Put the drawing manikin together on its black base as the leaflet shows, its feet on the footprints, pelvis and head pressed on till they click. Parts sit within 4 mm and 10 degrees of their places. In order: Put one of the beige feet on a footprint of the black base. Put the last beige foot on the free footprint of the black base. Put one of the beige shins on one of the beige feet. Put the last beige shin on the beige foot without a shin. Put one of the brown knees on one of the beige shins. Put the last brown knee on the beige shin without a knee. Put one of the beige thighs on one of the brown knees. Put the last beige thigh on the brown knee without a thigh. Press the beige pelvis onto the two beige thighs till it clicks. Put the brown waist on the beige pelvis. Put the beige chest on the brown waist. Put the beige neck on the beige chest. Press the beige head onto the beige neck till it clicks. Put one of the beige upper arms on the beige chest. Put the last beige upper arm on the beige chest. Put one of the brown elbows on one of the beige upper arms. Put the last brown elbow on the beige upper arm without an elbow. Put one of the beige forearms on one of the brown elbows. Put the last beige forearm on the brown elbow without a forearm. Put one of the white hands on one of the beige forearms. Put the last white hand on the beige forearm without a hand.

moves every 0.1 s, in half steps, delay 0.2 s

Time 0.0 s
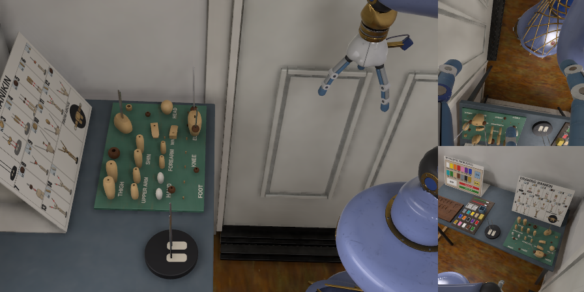C548 R588715496499600500468500405142t500418647i571541647m429541647e625627429

hold
R500494500
R500482500e500484500
R500468500e500466500
R500454500e500456500
R500448500e501456498
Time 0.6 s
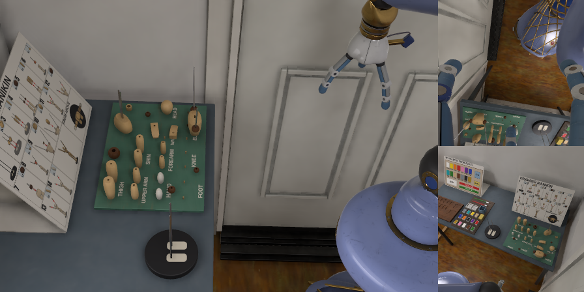C548 R588712496499600500469500405142t500418647i571541647m429541647e625623428

R500450500e501458498
R500456500e500458500
R500458500e500458500
R500458500e500458500
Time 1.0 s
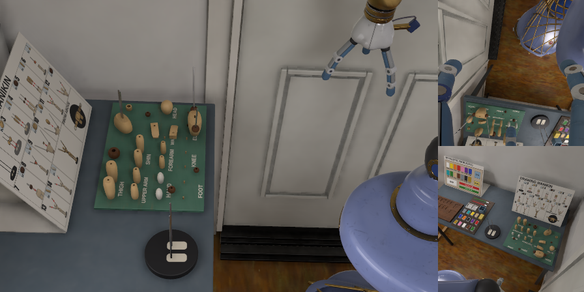C548 R588701496499600500469500405142t500418647i571541647m429541647e626614428

R500458500e500458500
R500464500e499458502
R500478500e497462505
hold
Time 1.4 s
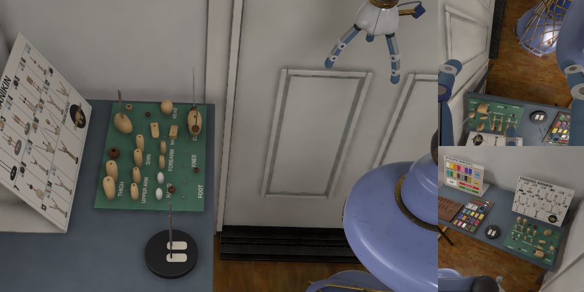C548 R588693496499600500469500405142t500418647i571541647m429541647e626605428

R500498500
R500498500
hold
hold
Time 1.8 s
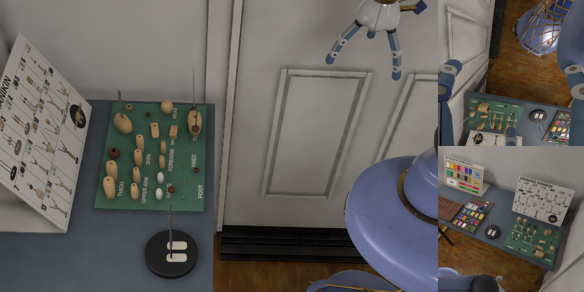C548 R588692496500600500469500405142t500418647i571541647m429541647e625603429

B501500501
B505498504
B512496509
B520494514
B527492519
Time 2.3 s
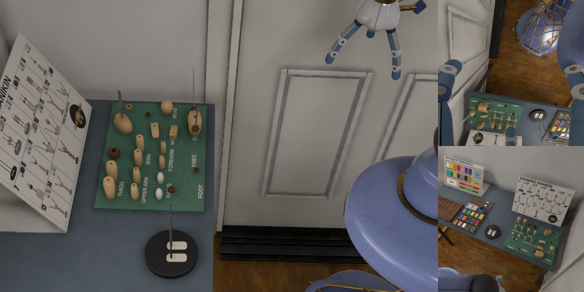C548 R586692497499600500469500405142t500418647i571541647m429541647e623603430

B533490523
B539488528
B543487531
B547487533
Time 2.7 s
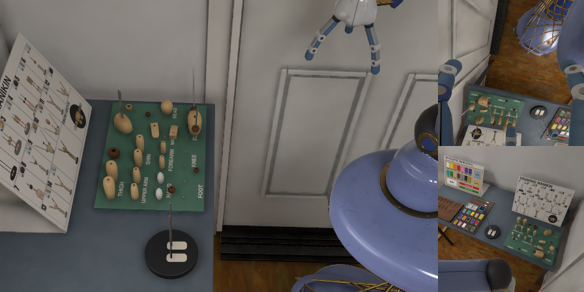C548 R572692501499600500475500403142t500418647i571541647m429541647e612603437

B548486535
B549486535
B549486535
B548486534
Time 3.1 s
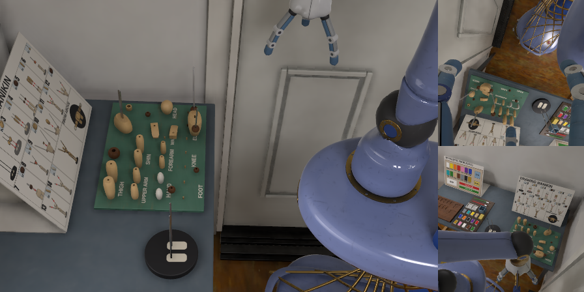C548 R547692505499600500485500401142t500418647i571541647m429541647e593603446

B545487533
B541488530
B536489525
B530491521
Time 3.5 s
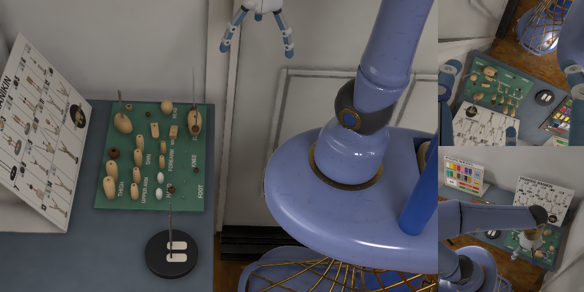C548 R523692508500600500494500400142t500418647i571541647m429541647e575603452

B523493516
B516495512
B508497506
hold
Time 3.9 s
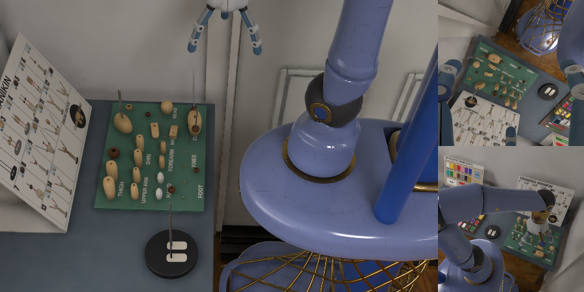C548 R508692508500600500500500400142t500418647i571541647m429541647e565603455

hold
hold
hold
hold
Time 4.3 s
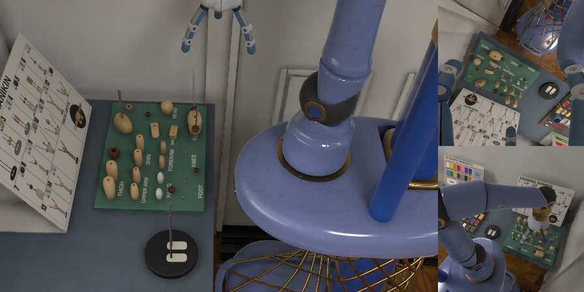C548 R507692508499600500501500400142t500418647i571541647m429541647e564603456

R500500500
R495508502500506500500t500506500i495497500m505497500
R489518504500514500500t500512500i490494500m510494500
R487526505500520500500t500511500i490494500m510494500
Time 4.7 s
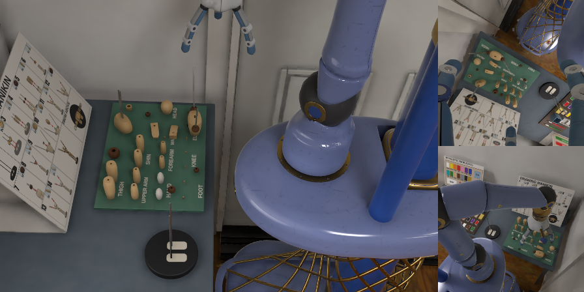C548 R507692508499600500499500400142t500419647i570540647m430540647e564603456

R484532506500524500500t500509499i491495499m509495499
R481538507500528500500t500506500i491495500m509495500
R479540508500528500500t500505500i490495500m510495500
R478540510502530501500t500506500i490494500m510494500
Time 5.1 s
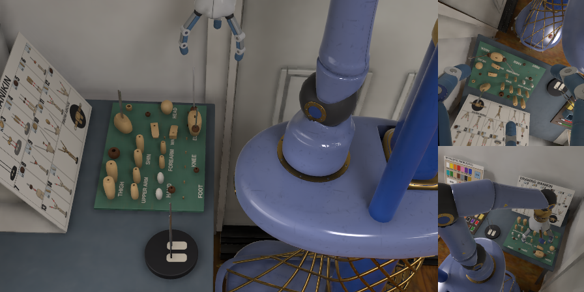C548 R503699509500600500482500402116t500433647i557533647m443533647e559603460

R479540508502530501500t500507500i490494500m510494500
R479540508502530501500t500508500i490494500m510494500
R479540508500530500500t500508500i490494500m510494500
R478542510500532500500t500508500i490494500m510494500
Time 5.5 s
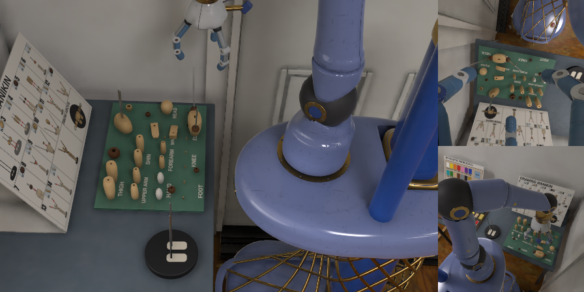C548 R499708511500600500461500408093t500441647i545526647m455526647e552604464

R478542510501530503500t500508500i490494500m510494500
R479540508501530503500t500509500i489494500m511494500
R479538508502530501500t500510500i489494500m511494500
R478540510500530500500t500512500i489494500m511494500
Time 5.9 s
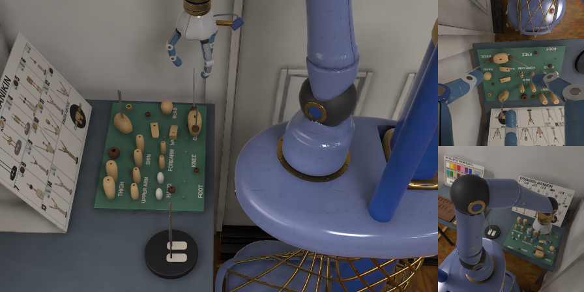C548 R494717513500600500441500419068t500451647i533519647m467519647e544606469

R479542508500530500500t500512500i495497500m505497500
R479540508502530501500t500512500i495497500m505497500
R479540508502530501500t500513500
R479540508500530500500t500508497i487493495m513493495
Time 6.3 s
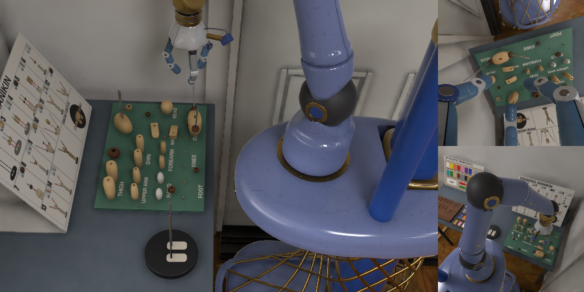C548 R489725514500600500425500434044t500466647i524514647m476514647e536609474

R478542510500532500500t500502500i499499500m501499500
R478540510501530503500t500503499i497498499m503498499
R479540508501530503500t500501501i505503502m495503502
R479540508502530501500
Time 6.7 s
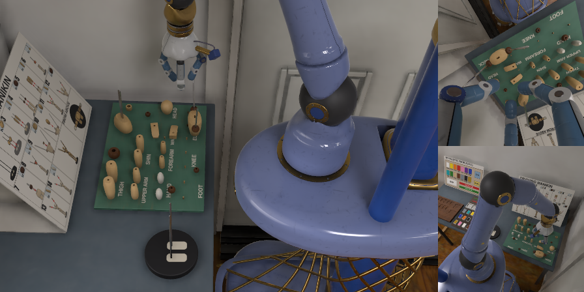C548 R485734516500600500412500453031t500473646i519511646m481511646e527613478

R479542508500530500500t500500501
R479542508500530500500
R478540510502530501500
R478540510502530501500
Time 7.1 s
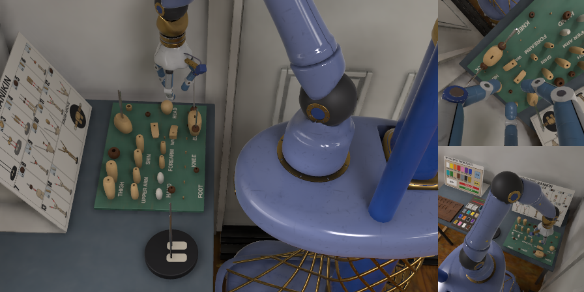C548 R480743518500600499404500473034t500474647i521512647m479512647e519619481

R479540508502530501500
R479540508502530501500
R479540508501532503500
R481538509499532502500
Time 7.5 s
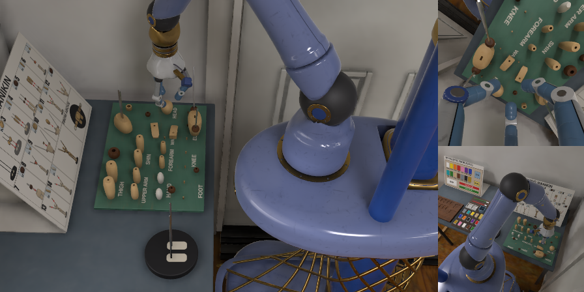C548 R476752519501600500400501495034t500474647i522513647m478513647e511625483

R483536508500530500500
R483536508500530500500
R484536506502528501500
R487536505502524501500
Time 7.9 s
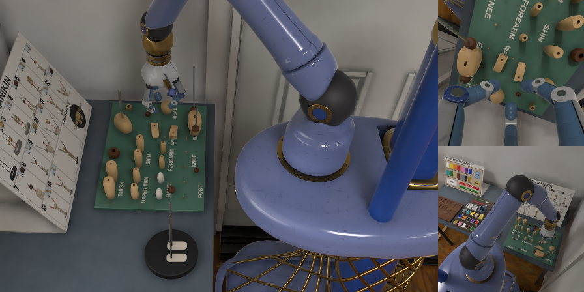C548 R472760521501600500402501518034t500474647i522513647m478513647e504632485

R487536505502520501500
R487538505499514502500
R489540504499508502500
R492538503
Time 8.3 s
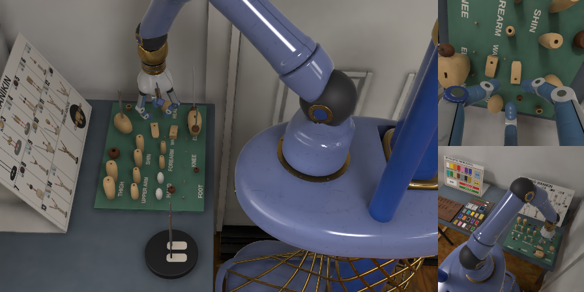C548 R469768522501600500405501532034t500474647i522513647m478513647e499639487

R495534502
R497520501
hold
R500500500
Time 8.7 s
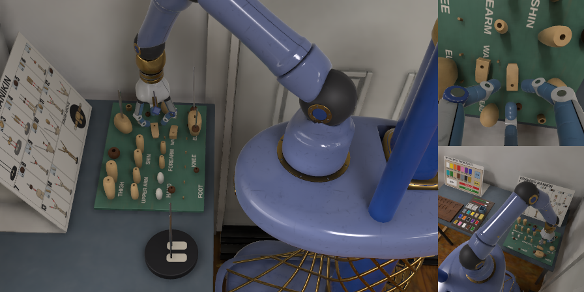C548 R467775522500600500406500534034t500474647i522513647m478513647e497644489

hold
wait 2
Re492502488
Re479508468
R501500498500502500500e471514454
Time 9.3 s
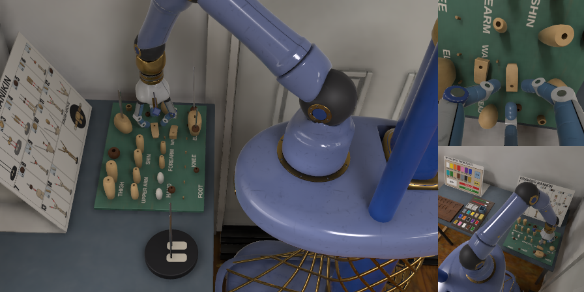C548 R467775523500600500406500534034t500474647i522513647m478513647e496644488

Re469518448
R500498500e468522446
Re466528445
Re467534443
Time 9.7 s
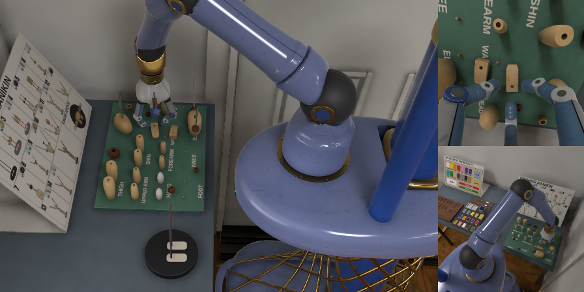C548 R468775522500600499406500535035t500474647i522513647m478513647e490648478

R497500501e476528456
hold
hold
hold
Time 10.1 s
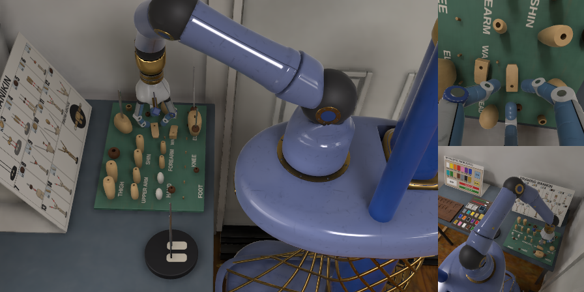C548 R467775522500600500406500534035t500474647i522513647m478513647e485653470

hold
R500512500
R499526497502500501500
R499530497
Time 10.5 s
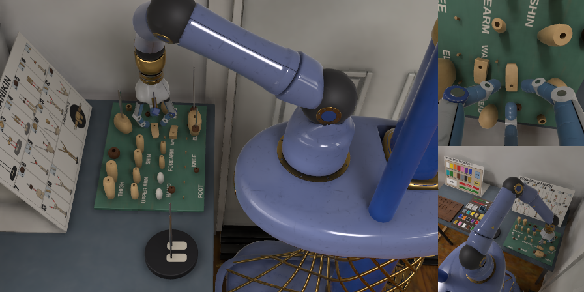C548 R467776522500600500406500534035t500474647i522513647m478513647e485653470

R500524500
hold
R500504500
hold
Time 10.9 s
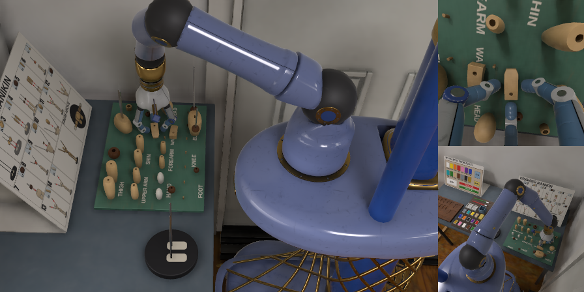C548 R467781522500600500406500535035t500474647i522513647m478513647e484656471

hold
Rt500506500i497498501m504498500
hold
Rt500507500i496498501m504497500
Ri496498500m503498500
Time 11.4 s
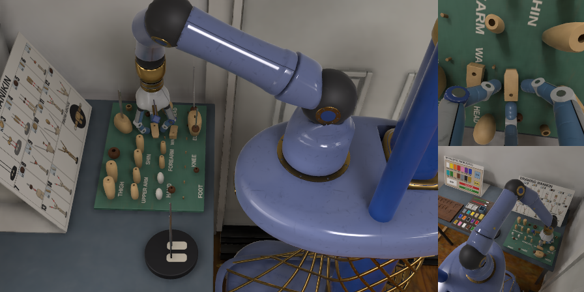C548 R467781522500600500406500535029t500479647i520512647m481511647e484656471

Ri496497500
Rt500502500i495497500
Rt500503499m502499499
Rt500504498i495496498m503499499
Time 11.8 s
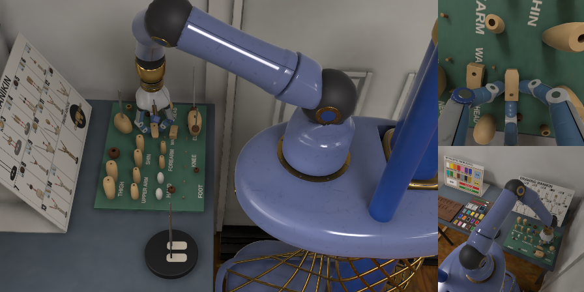C548 R467781522500600500406499535023t500481647i517510648m483510647e484656471

Rt500505498i495496498m504498499
Rt500506498
Rt500506497
hold
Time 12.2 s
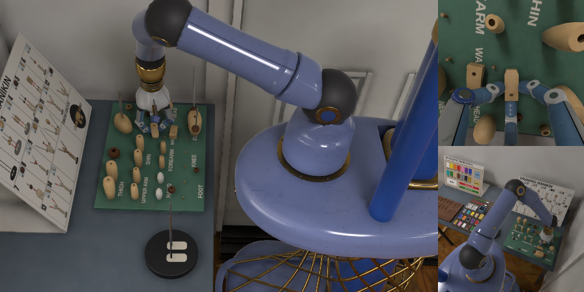C548 R467781522500600500406499535022t500483647i516510649m483510647e484656471

R500496500
R500482500
R499462497
R502446481500498500500
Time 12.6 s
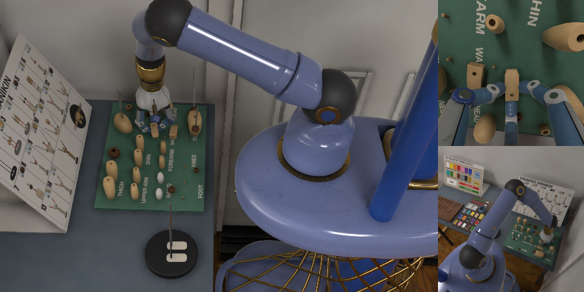C548 R467780522500600501406499535021t500483646i517511649m483510647e485655471

R507440461499492497500e516452455
R510446445499480497500e521450450
R510458434498468499500e525450454
R513462424498462499500
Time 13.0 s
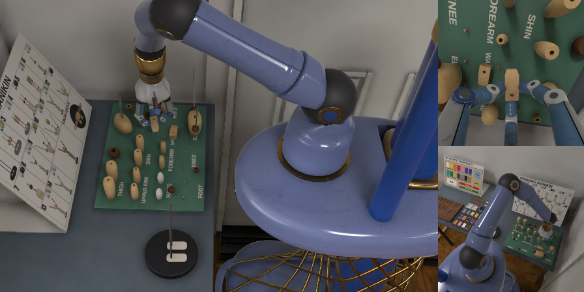C548 R468768515500600501404500528021t500483646i517511649m483510647e488645463

R513460414499462497500
R515458406499462497500
R514458403499462497500
R516458404498462499500
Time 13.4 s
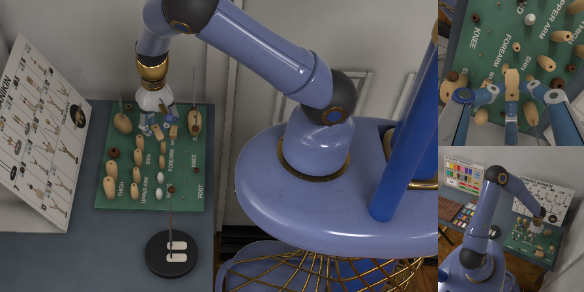C548 R471760498500600500400500501021t500483646i517511649m483510647e497633453

R515458406496462498500e554456445
R515458406497462497500
R514460403499460497500
R514458403499460497500
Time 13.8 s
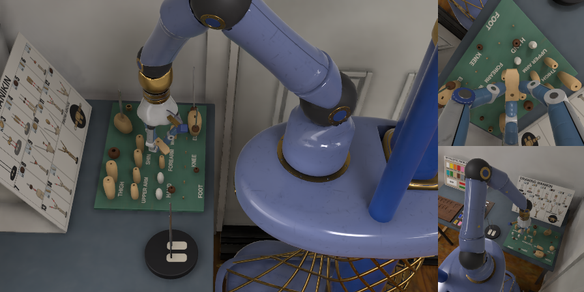C548 R475751478501600500404501473021t500483646i517511649m483510647e509623441

R515458406499462497500
R515460406499462497500
R515458406498462499500
R515458406496462498500e563476483
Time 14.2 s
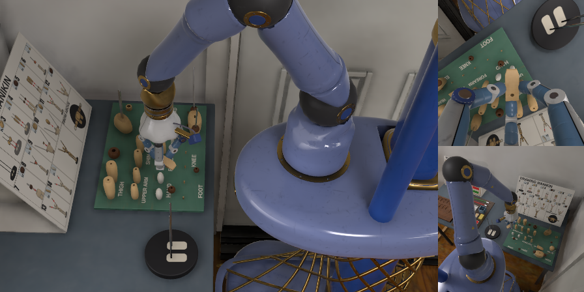C548 R478742457501600500415501447021t500483646i517511649m483510647e523615434

R515458406496462498500e557480487
R512460407499462497500e549482494
R511462413499462497500e542486500
R512472426498462499500
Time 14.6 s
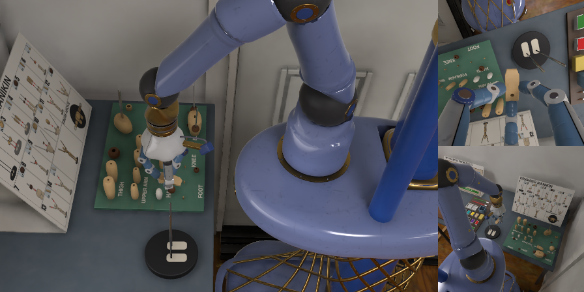C548 R482733437502600500433501425021t500483646i517511649m483510647e536610432

R509480438498466499500
R507494452498480499500
R506504463
R504506478
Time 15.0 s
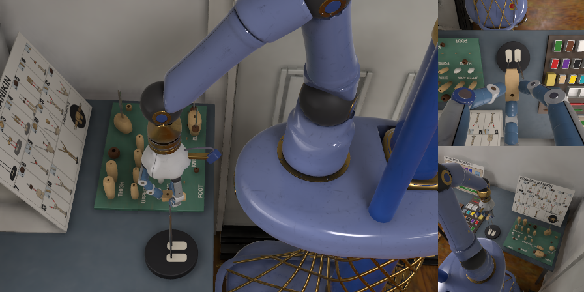C548 R484729424503600500452501412021t500484646i517511649m483510647e541609432

hold
hold
hold
hold
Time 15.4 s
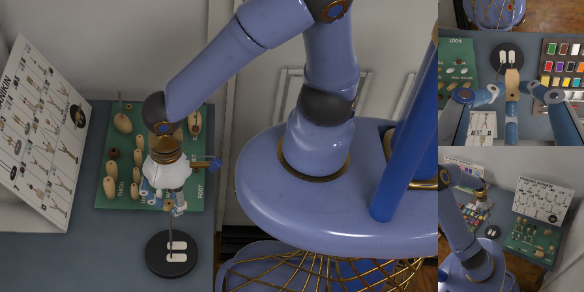C548 R485729421503600500452501412021t500483646i517511649m483510647e541610430

R500504500497498503500
R502510501493498506500
R503516499489498510500
R504518502486498511500
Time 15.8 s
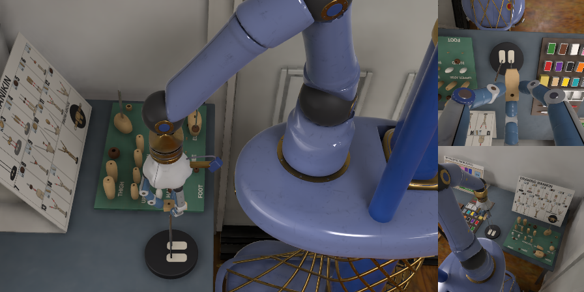C548 R485730421501600497453498412021t500484646i517511649m483510647e541609431

R501518503
R501516503496500505500
R500512500
hold
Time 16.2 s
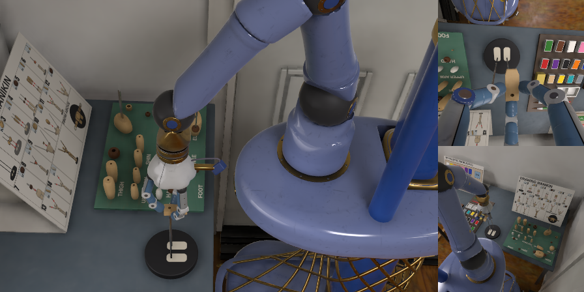C548 R485734421495599491454490412021t500484646i517511649m483510647e540609434

hold
hold
R503504499499502497500
R503510499497502497500
R501514498
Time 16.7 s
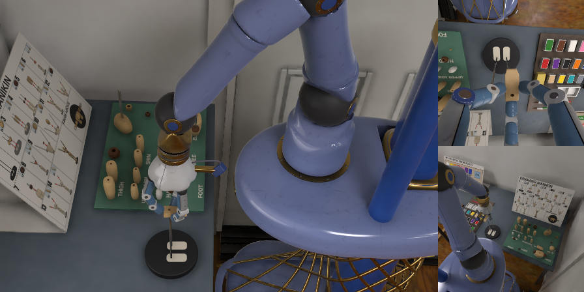C548 R485735421495599490454489412021t500484646i517511649m483510647e539609433

R500518500
R502532501
R500546500
R500560500
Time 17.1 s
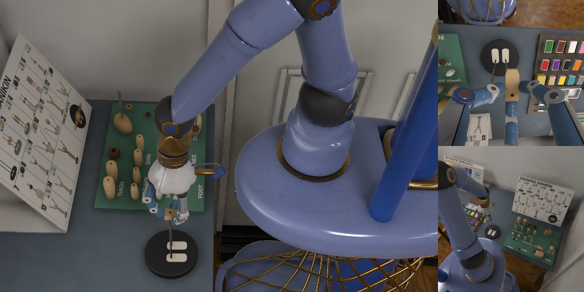C548 R485739421496599489453489412021t500484646i516511649m483510647e535611431

R502566501
R502570501e439536485
R502566501500500500500e437538493
R502552501
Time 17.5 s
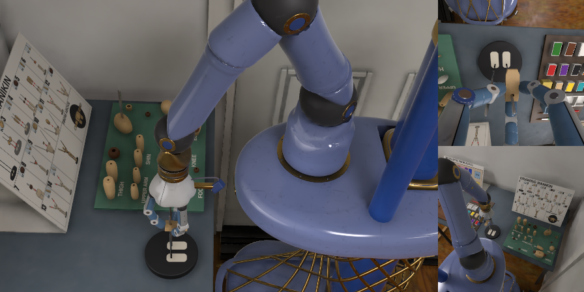C548 R485752421497599490453489413021t500484646i516511649m483510647e523618427

R500534500
R500516500
hold
R502500501
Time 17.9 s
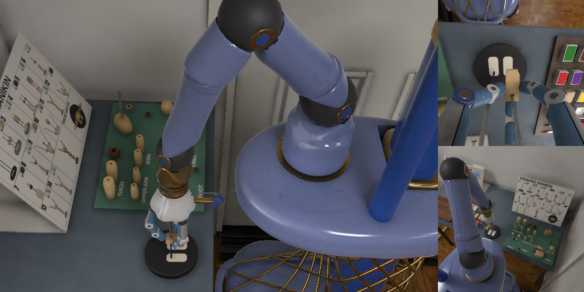C548 R485762421497599490453489413021t500484646i516511649m483510647e515623428

hold
hold
Rt500495499i504503500m496502500
Ri504502500
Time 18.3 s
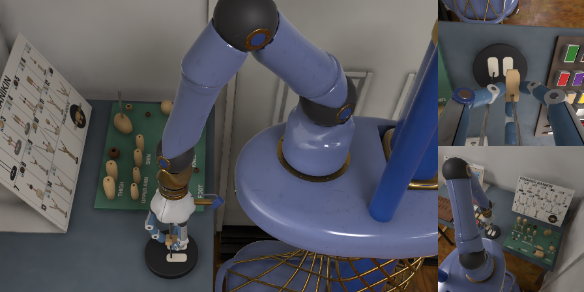C548 R485762421497599490453489412021t500484646i516511649m483510647e515623428

Ri504502499m496502499
Rt500493500i503501500m496502500
Rt500494501i502500499
Rt500495502i502500499m498501500
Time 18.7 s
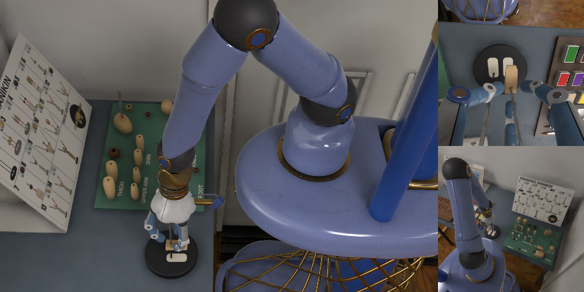C548 R485762421497599490453489413030t500479645i520513648m479512647e515623428

Ri502500499
Ri502500499
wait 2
R500478500t500495500i505502500m496502500
R500454500t500490500i510505500m491505500
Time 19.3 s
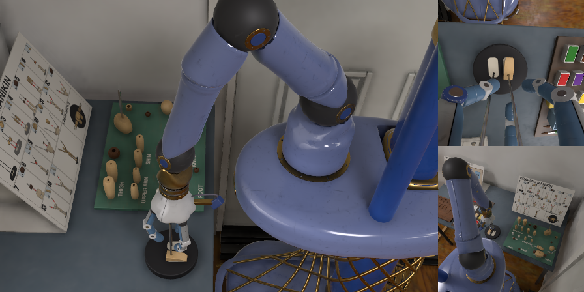C548 R485762421497599490453489413037t500473647i523513647m477513647e515623428

R501428498t500485500i514508500m486508500
R500410500t500483500i516509500m484509500
R500398500t500482500i516510500m484510500
R501396507t500482500i516510500m484509500
